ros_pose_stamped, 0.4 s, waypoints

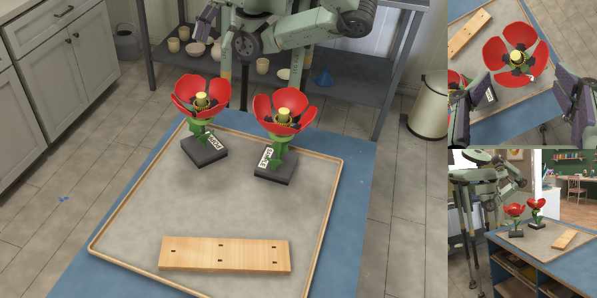R 542 -5 323, 55 -12 -83, -43 -89 -16, 85. Base. Camera 1371 353 816, -67 -27 -70, -37 93 0
pose: {position: {x: 0.5421, y: -0.0049, z: 0.3231}, orientation: {x: -0.926, y: 0.234, z: -0.295, w: 0.012}}
gripper: {position: 0.0854}
base: {forward: 0.0000, left: 0.0000, turn_left: 0.000}

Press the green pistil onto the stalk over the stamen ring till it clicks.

finished: true
